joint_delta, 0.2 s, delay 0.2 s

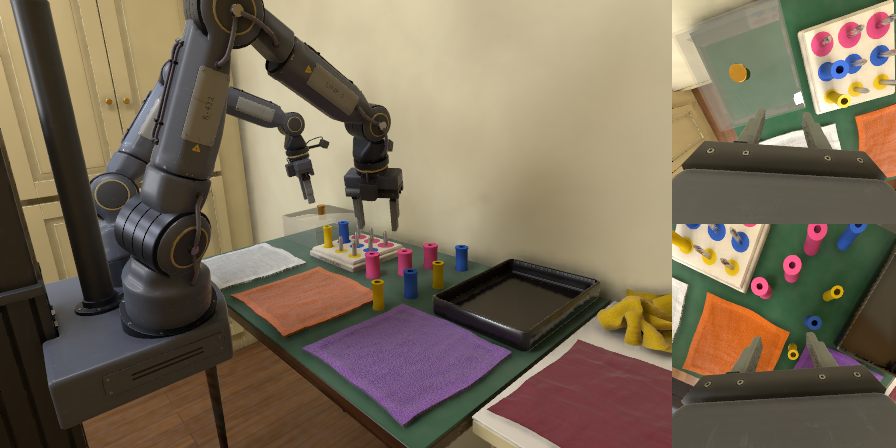R joints -20 21 -27 102 -1 46 -36, 487 -233 170, 21 15 -97, 50 -86 -2, 64. L joints -10 39 -5 78 -18 57 -7, 583 178 159, 16 -4 -99, -36 -93 -2, 53. Torso joints 494. Base. Camera -96 -868 412, 57 77 -27, 79 -61 -7

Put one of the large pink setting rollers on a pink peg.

R529565567473544441422490 L541456470514520456547500 B500500500
